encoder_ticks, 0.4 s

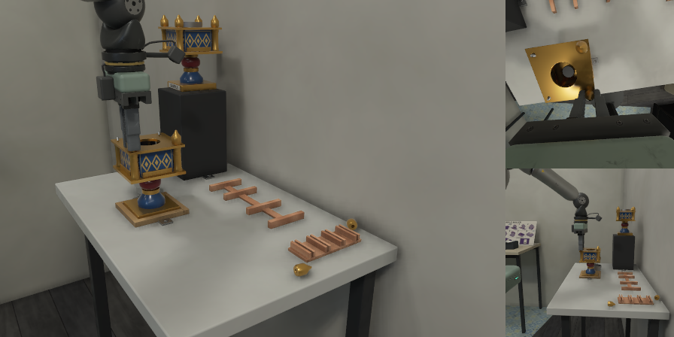R joints -20 16 -4 109 1 55 20, 479 133 155, 0 0 -100, -8 -100 0, 16. Torso joints 499. Base. Camera 230 -583 357, 55 77 -32, 82 -57 1
1816,2231,2001,3286,2062,2675,2278,16,499,0,0,2048

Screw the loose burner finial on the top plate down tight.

1743,2237,1914,3283,2094,2678,2809,0,499,0,0,2048
